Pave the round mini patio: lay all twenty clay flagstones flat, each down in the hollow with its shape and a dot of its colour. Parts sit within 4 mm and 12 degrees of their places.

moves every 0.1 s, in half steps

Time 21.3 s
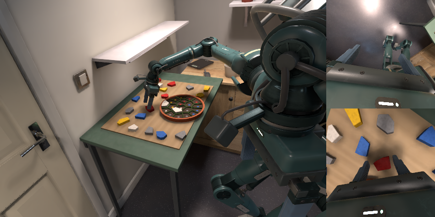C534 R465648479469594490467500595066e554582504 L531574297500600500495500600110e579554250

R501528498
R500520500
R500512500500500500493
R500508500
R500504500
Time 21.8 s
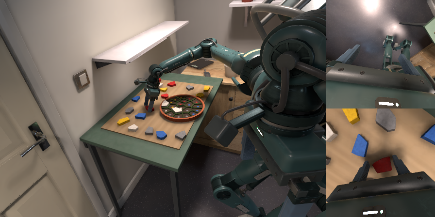C534 R465653479469594489467500595066e553583504 L531574297500600500495500600110e579554250

hold
R500500500
hold
R500500500500500500493
hold
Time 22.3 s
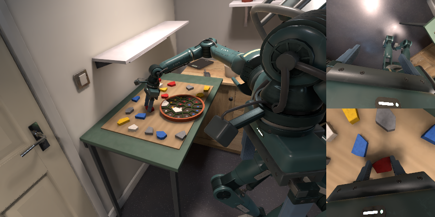C534 R465653479469594489467500595053e553583504 L531574297500600500495500600110e579554250

R500500500500500500493
hold
hold
R500486500
R502470501500502500500e506490502
R509458503499514502500e517486506
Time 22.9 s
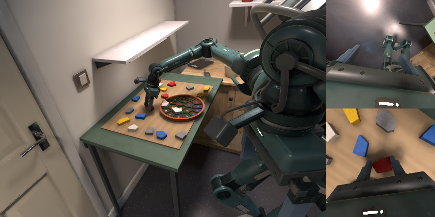C534 R465650479469594490468500595053e553582504 L531574297501600500495500600110e579553250

R521458507500528500500
R536464513500546500500
R545468518500560500500
R552480521500568500500
R554492521498572499500
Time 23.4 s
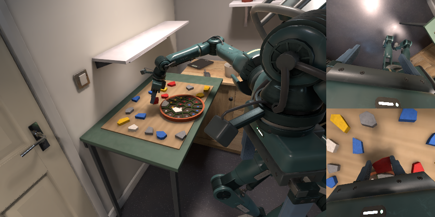C534 R475641483466594504510499599053e563582508 L531574297501600500495500600110e579554250

R557502520498574499500
R557502520500576500500
R558502521501576498500
R558500521499576497500
R559502519498574499500
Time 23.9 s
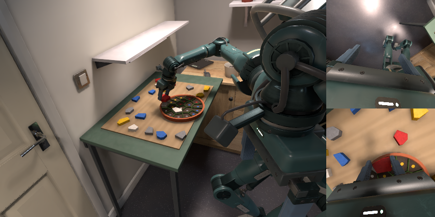C534 R490641488476594524570500571053e569585509 L531574297501600500495500600110e579554250

R560502517500574500500
R562502518500576500500
R562500518501576498500
R562502516501574498500
R560502515500574500500
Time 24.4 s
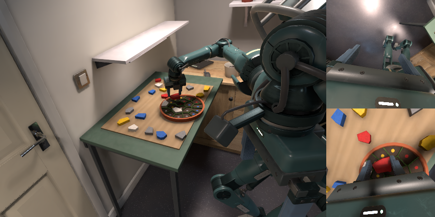C534 R506641493496594535599500512053e573587510 L531574297501600500495500600110e579554250

R561502513500576500500
R561502513500576500500
R559502512501572498500
R557502512500568500500
R548502508500560500500e527518501 Le500500500
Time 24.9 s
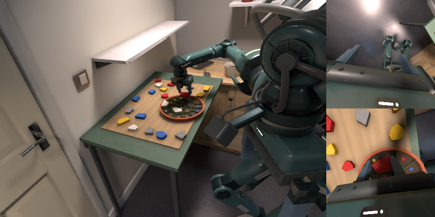C534 R521642496518594530586500448053e580589511 L531574297501600500495500600110e579554250

R536500506500546500500
R522500504500530500500
R516500502499518497500
R508500501501510498500
R502500501500504500500
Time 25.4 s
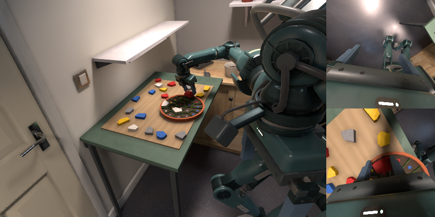C534 R527642497526594524569500428053e583592511 L531574297501600500495500600110e579554250

hold
hold
R500510500
R499520502
R501524503
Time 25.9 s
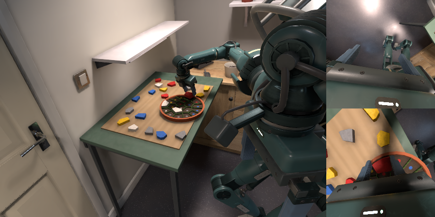C534 R528644497526594524569500427053e584592511 L531574297500600500495500600110e579554250

R500522500
R501516498
R500510500
R500506500
R500504500500500500510
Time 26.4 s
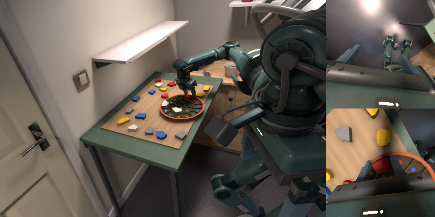C534 R528648497526594524569500427053e584592511 L531574297500600500495500600110e579554250

R500502500500500500505
hold
hold
hold
hold
R500482500
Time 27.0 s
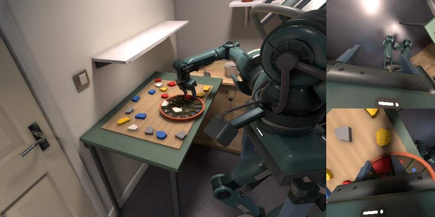C534 R528648497526594524569500427058e584592511 L531574297501600500495500600110e579554250

R499466497500498500500
R494468481500488500500
R490482462500476500506
R482494438497460501500
R476498419495448502500
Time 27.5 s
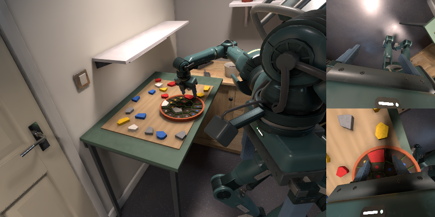C534 R525643487519594528583500444064e580590511 L531574297500600500495500600110e579554250

R473500408494440504500
R473502401492436504500
R472502399490436503500
R471502396487436502500e429460479
R472502394485434499500e426460476
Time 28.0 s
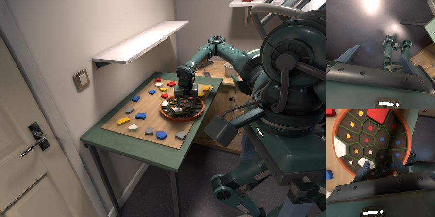C534 R518643464502596527600500492064e563582508 L531574297501600500495500600110e579554250

R472502394485434499500e425466471
R474506393484436497500e425472467
R473504395482436496500e429474462
R475504396481436493500
R478504401482440490500
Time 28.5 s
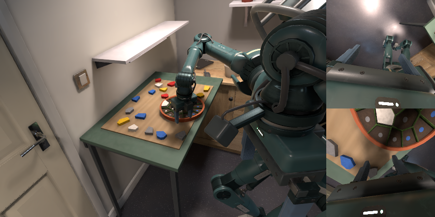C534 R511644437495599512587499549064e543575498 L531574297500600500495500600110e579553250

R481504415484450490500
R485502433486460491500
R491502459491474495500
R493502476495484496500
R498502489
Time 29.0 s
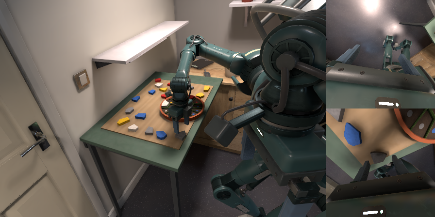C534 R508645421500600501566499575064e533574490 L531574297500600500495500600110e579553250

R498500493498498499500
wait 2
R499500502500500500500
hold
R500502500
R500516500
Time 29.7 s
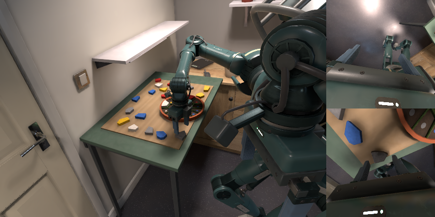C534 R508645421500600501566500575064e532574490 L531574297500600500495500600110e579554250

R500530500e494504494
R500534500
R500528500
R500520500
R500512500
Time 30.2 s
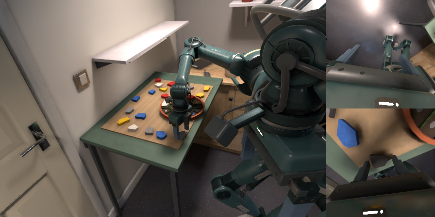C534 R508652421500600501566499576064e531576489 L531574297500600500495500600110e579554250

R501506498
hold
R500500500
R500500500500500500493
hold
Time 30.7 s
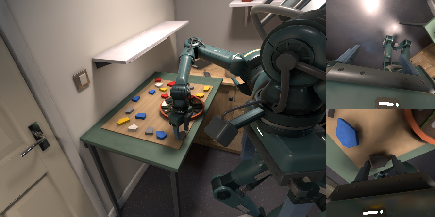C534 R508653421500600501566499575057e531577489 L531574297500600500495500600110e579554250

R500502500500500500493
R500502500500500500493
R500502500500500500493
hold
R500500500500500500493
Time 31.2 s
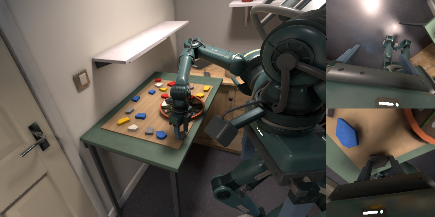C534 R508653421500600501566499575050e531577489 L531574297500600500495500600110e579554250

hold
hold
R500486500
R499472502500496500500
R500462506500486500500
R500460513500474500500
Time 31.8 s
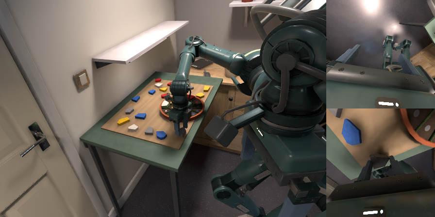C534 R508647421500600501560499580050e532575490 L531574297501600500495500600110e579554250

R499462521500456500500
R496468528500442500500
R495482532500434500500
R495494532500432500500e526502522
R497500533500430500500e525504519
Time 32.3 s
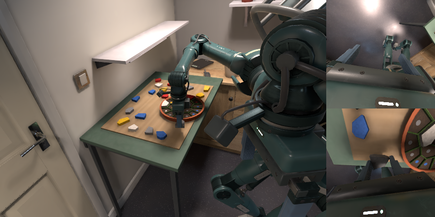C534 R507642429500600500510500599050e539575495 L531574297500600500495500600110e579554250

R497500533500428500500e528506523
R498502535500428500500e529510521
R496500535500428500500e526512518
R497500533500428500500e526508518
R497502533500428500500
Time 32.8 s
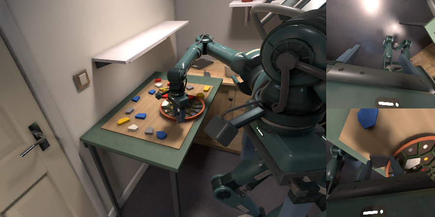C534 R506642438501600500448500585050e546577500 L531574297500600500495500600110e579553250

R496502535500430500500
R496502535500430500500
R497500533501428503500
R497500533501428503500
R497502533500430500500
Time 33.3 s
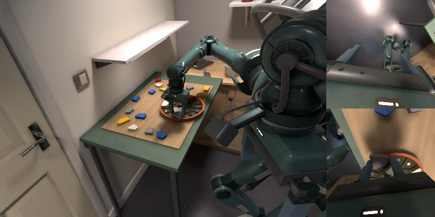C534 R506642447500600500407500538050e553580504 L531574297501600500495500600110e579553250

R497502533501434498500
R499502527500442500500
R499502521500454500500e515496505
R497502514500470500500e508498503
R497500508502484501500e502502501
